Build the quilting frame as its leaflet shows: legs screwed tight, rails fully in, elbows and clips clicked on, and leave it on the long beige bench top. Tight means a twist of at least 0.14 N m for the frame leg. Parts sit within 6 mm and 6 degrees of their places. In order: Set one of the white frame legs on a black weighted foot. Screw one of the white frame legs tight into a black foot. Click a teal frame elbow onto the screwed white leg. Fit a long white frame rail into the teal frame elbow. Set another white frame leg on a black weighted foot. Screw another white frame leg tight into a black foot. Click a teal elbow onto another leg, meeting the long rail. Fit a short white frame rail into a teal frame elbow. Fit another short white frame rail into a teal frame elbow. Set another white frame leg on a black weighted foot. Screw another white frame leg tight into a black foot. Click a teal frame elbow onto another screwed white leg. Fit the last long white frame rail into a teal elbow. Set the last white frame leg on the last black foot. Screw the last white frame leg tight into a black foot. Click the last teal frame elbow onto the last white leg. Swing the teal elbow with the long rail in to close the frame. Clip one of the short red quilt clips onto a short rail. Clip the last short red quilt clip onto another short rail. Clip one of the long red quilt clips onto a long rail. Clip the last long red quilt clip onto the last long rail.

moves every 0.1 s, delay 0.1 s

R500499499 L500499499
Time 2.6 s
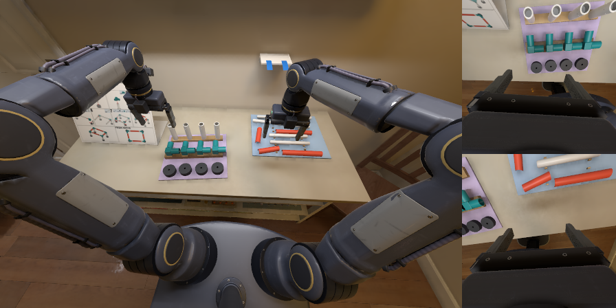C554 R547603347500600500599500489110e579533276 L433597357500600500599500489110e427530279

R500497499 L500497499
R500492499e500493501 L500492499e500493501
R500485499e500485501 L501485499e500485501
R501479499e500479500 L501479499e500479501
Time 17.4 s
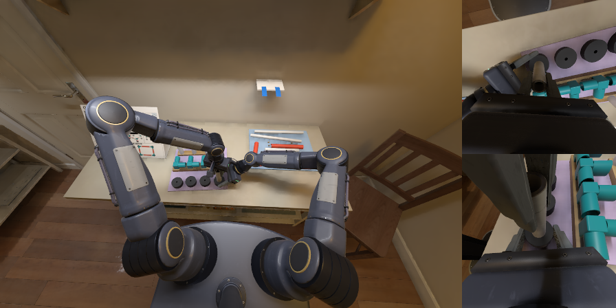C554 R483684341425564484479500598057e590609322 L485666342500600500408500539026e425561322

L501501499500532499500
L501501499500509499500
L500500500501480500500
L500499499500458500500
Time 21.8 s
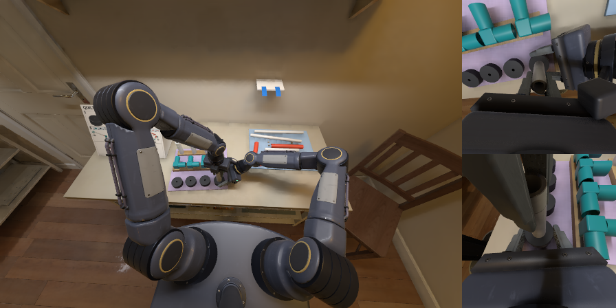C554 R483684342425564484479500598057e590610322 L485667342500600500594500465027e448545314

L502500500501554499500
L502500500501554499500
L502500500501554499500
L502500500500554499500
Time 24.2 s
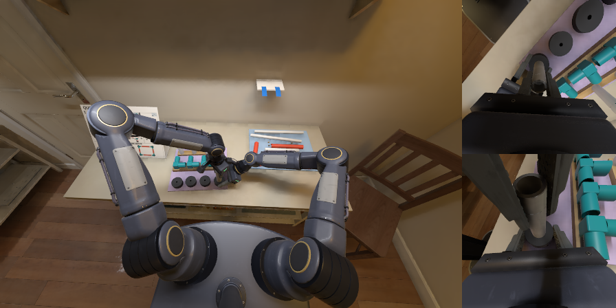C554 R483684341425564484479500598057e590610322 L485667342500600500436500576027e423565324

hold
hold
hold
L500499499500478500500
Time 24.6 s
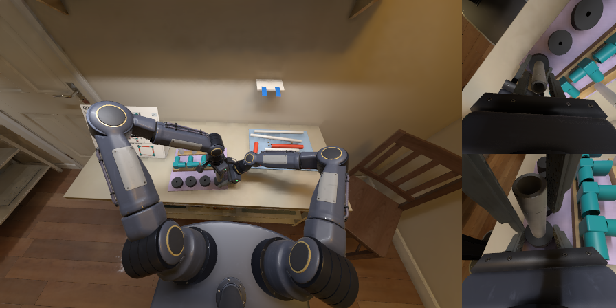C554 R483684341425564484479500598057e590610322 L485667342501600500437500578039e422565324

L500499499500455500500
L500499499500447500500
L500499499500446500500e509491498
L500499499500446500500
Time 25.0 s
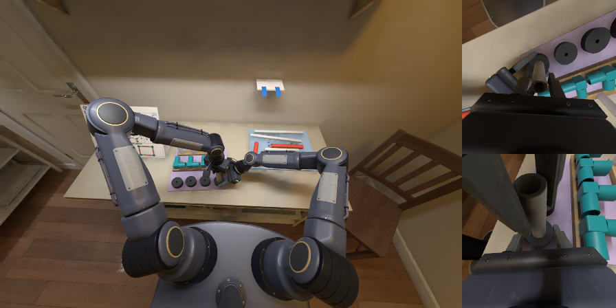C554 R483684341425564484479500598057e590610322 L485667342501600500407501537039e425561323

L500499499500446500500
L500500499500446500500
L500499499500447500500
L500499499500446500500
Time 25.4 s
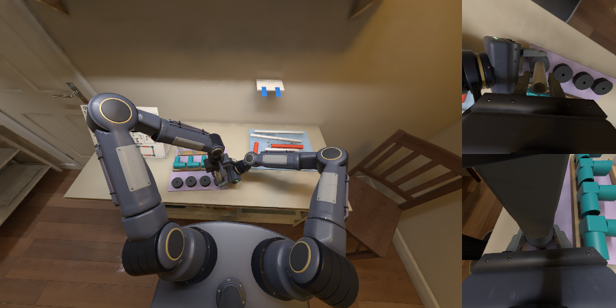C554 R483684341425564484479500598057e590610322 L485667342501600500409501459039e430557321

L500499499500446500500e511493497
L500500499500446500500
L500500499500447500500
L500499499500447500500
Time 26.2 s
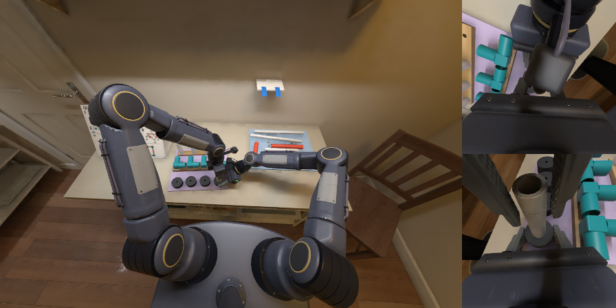C554 R483684341425564484479500598057e590610322 L485667342501600500544500410039e441548317

L500500499500447500500
L500500499500446500500
L500499499500447499500
L500499499500446499500
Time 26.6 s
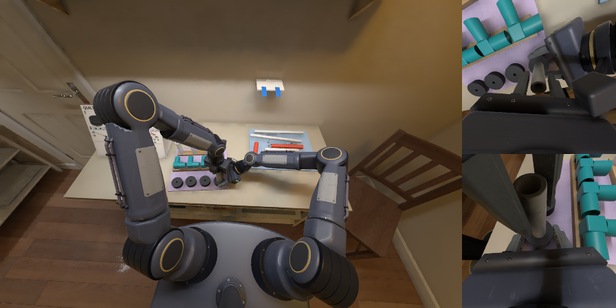C554 R483684341425564484479500598057e590610322 L485667342500600500595500468039e449545314

L500499499500446500500e514496495
L500499499499448500500
L500500499500446500500
L500500499500446500500
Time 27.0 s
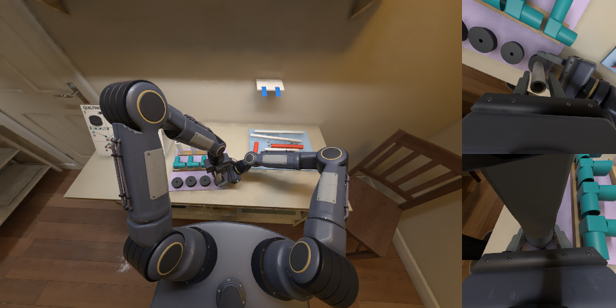C554 R483684341425564484479500598057e590610322 L485667342500600500589500546039e455542311

L500499499500447500480
L500499499500447500500
L500500499500450500500
L500500499500469500500
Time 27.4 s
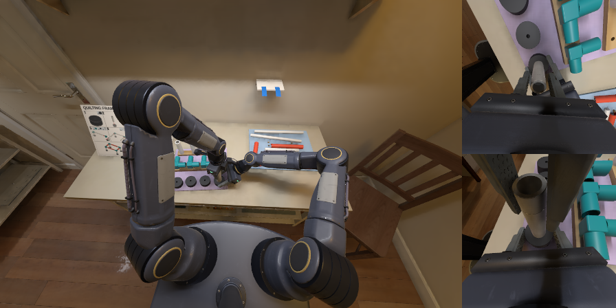C554 R483684341425564484479500598057e590610322 L485667342500600500529500596039e464541308

L500499499500493500500
L500499500501521500500
L500499500501542500500
L500499500500552500500
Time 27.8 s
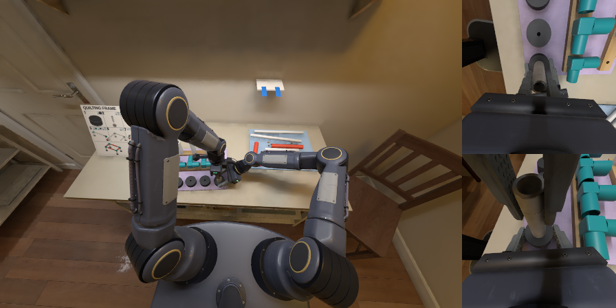C554 R483684341425564484479500598057e590610322 L485667342500600500515500599027e466540307

L500499500500554500500
L500499500501553499500
L500499500501555499500e476506510
L500499500501554500500
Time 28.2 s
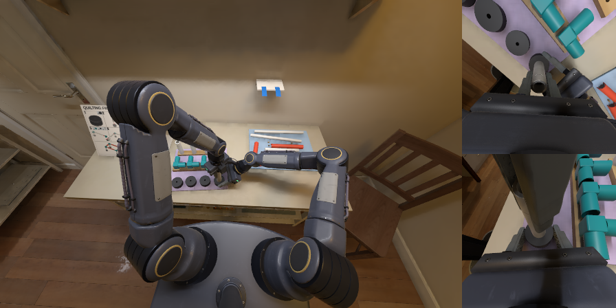C554 R483684342425564484479500598057e590610322 L485667342500600500580500560026e458542310

L500499501501554500500
L501499501500554499500
L501499501500554499500
L501499500501554499500
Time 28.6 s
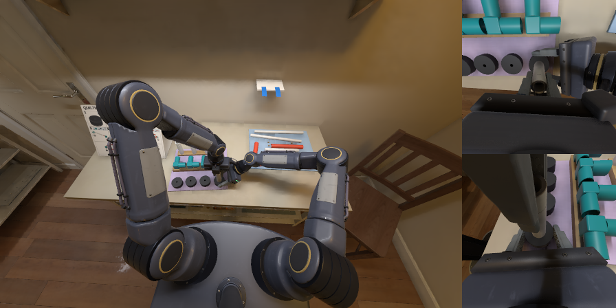C554 R483684342425564484479500598057e590610322 L485667342500600500599500484026e449545314

R499500499 L501499500501553499500
L501499500501554499500
L502499500501555499500
L502499500501554500500
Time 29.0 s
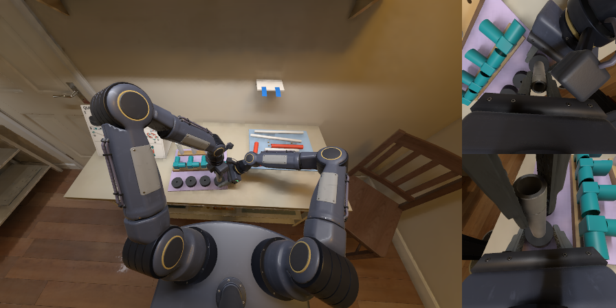C554 R483684341425564484479500598057e590610322 L485667342500600500558500418026e442548316

L502499500501555500500e483513507
L502500500500553499500
L501500500500553499500
L502500499501554499500
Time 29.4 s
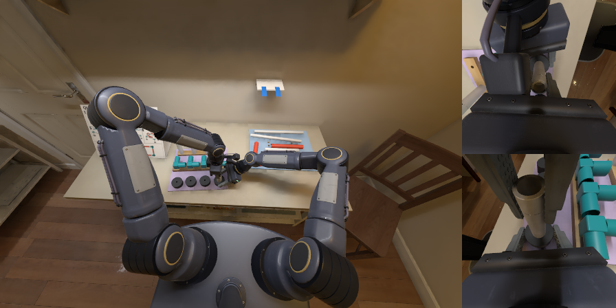C554 R483684341425564484479500598057e590610322 L485667342499600500482500402026e436552319

L502499499501554499500
L502500499500554499500
L501500499500554499500
L501499499500554499500
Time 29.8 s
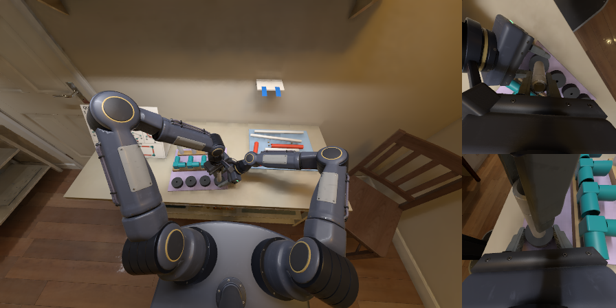C554 R483684341425564484479500598057e590609322 L485667342500600500417500444026e431556321

L501499499500554499500
L501499498501553499500e488514505
L501499498501553499515
L501500499500554500512
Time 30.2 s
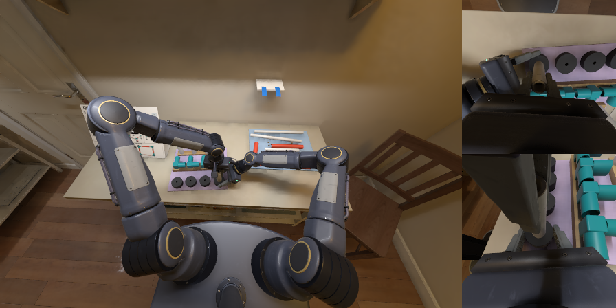C554 R483684341425564484479500598057e590609322 L485667342500600500402500521026e426561323

L501500499500550500500
L500499499500531499500
L499499499500508499500
L500500499500479500500
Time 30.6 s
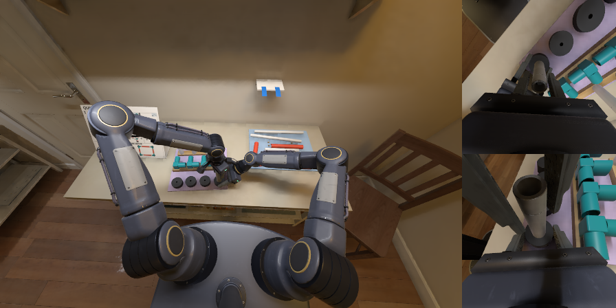C554 R483684341425564484479500598057e590609322 L485667342500600500436500577038e422565324

L500500499500456500500e506494498
L500499499500446500500
L499499499500444500500
L500499499500444500500
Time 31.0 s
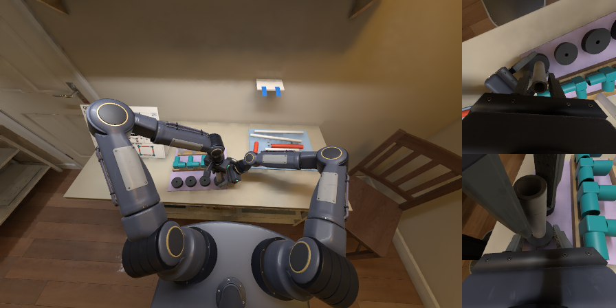C554 R483684341425564484479500598057e590609322 L485667342500600500406500535038e425562323

L500499499500444500500
L500499499500443499500
L500499499500445500500e510491497
L500500499500444500500
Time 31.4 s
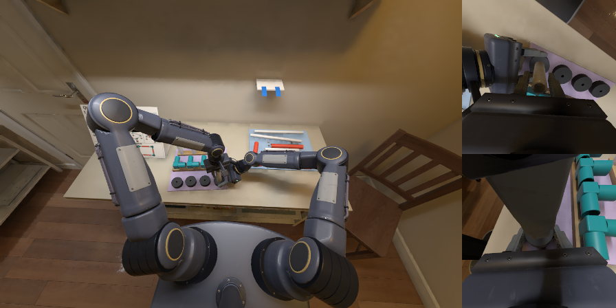C554 R483684341425564484479500598057e590609322 L485667342501600500411501454038e430557321

L500500499500445500500
L500499499500446500500
L500499499500445500500
L500499499500445499500
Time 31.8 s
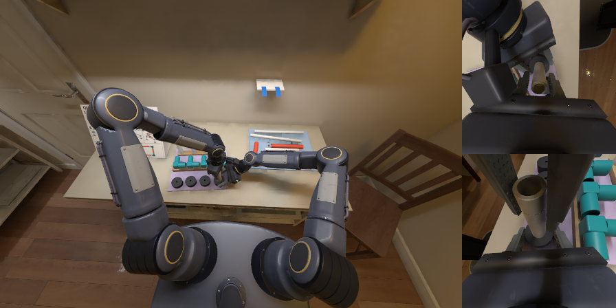C554 R483684341425564484479500598057e590609322 L485667342500600501474501403038e435552319

L500499499499444499500
L499499499499444500500
L500500499500444500500e514493496
L500500499500445500500
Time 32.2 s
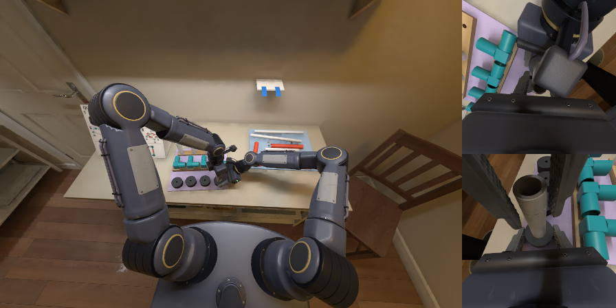C554 R483684341425564484479500598057e590609322 L485667342501600500554500416038e442548316

L500500499500444500500
L500499499500444500500
L500499499500448500500
L500499500500467499500
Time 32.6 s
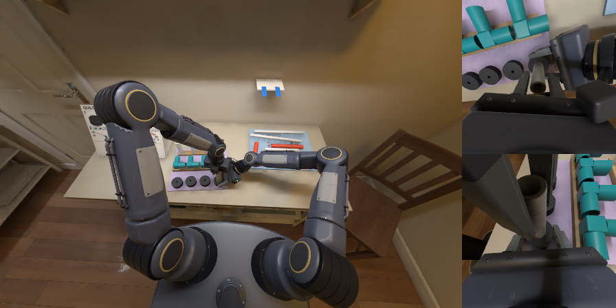C554 R483684341425564484479500598057e590609323 L485667342500600500598500482038e449545314

hold
hold
hold
L499499499500477500500
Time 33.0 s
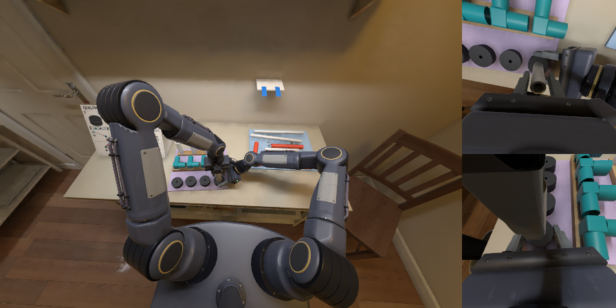C554 R483684341425564484479500598057e590609322 L485667342501600500599499511038e451544313

L499499499500454500500
L501499498500445500500
L500500498499445500500
L500500499499445500500
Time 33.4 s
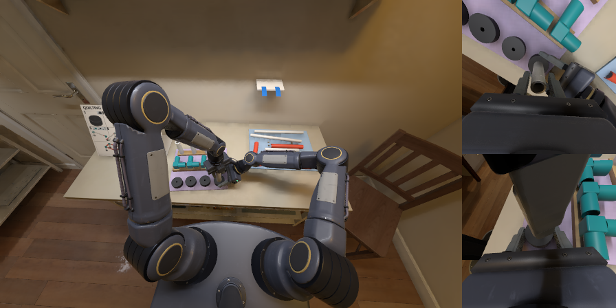C554 R483684341425564484479500598057e590609323 L485667342501600501579499561038e457542311

L500500499500445500480e518498495
L500499499500444500500
L499499499500449500500
L500499500500469500500
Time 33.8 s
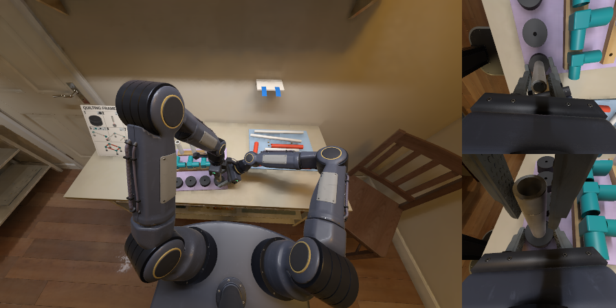C554 R483684341425564484479500598057e590609323 L485667342500600500508500600038e465541308

L500500499500488500500
hold
hold
hold
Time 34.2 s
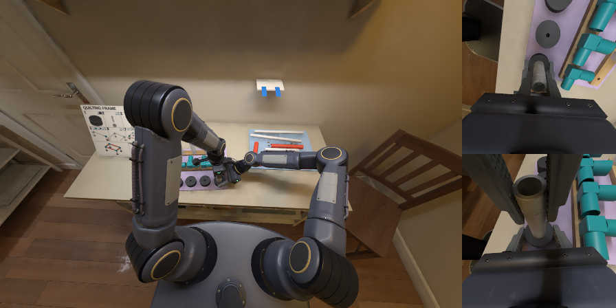C554 R483684341425564484479500598057e590609323 L485667342500600500480500598027e468540307

hold
L499500499500522500500
L499500499501544500500
L499500499501554500500
L500500500500553500500
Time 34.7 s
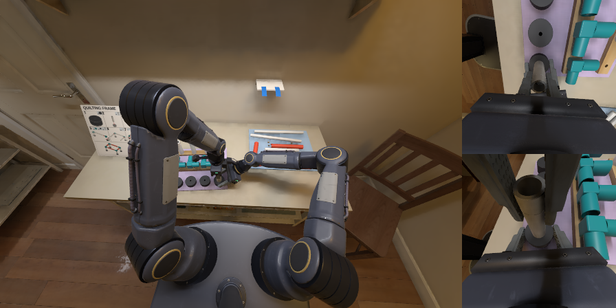C554 R483684341425564484479500598057e590609323 L485667342500600500512500599027e465541308

L500500500500554500500
L500500500501553500500e478506509
L500500500501554499500
L500500501501554499500
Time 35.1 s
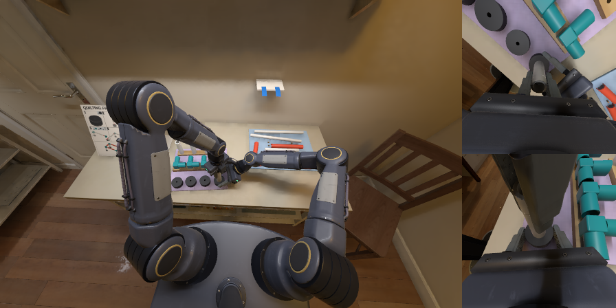C554 R483684342425564484479500598057e590609323 L485667342500600500579500561027e457542311

L501500501501554500500
L501500501501553500500
L501500501501554499500
L501500501501553499500
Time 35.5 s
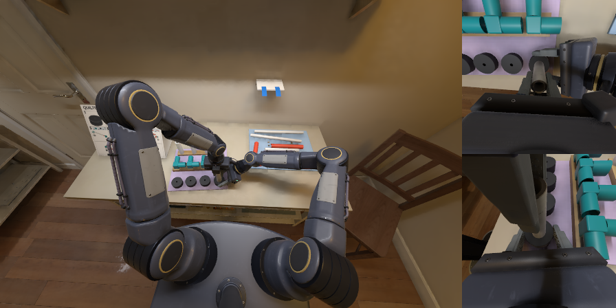C554 R483684342425564484479500598057e590610323 L485667342500600500599500486027e449545314

L501500500501553499500
L502500500501554499500
L502500500500553499500
L502500500500553500500
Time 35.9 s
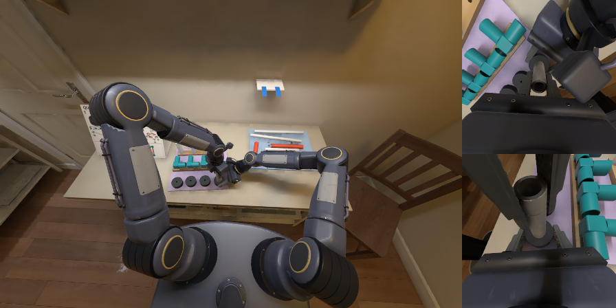C554 R483684342425564484479500598057e590609323 L485667342500600500559500419027e442548316

L502500500501554499500
L502500499501555499500e483513508
L501500499500554500500
L500500499500555501500
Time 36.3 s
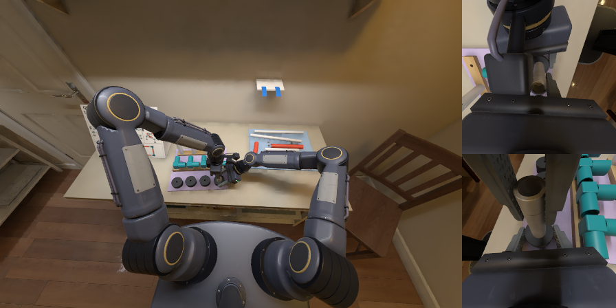C554 R483684342425564485480500598057e590609322 L485667342501600500485500401027e435552319

L500500499501555500500
L500500499501555500500
L500500500501556500500
L501500500501556500500
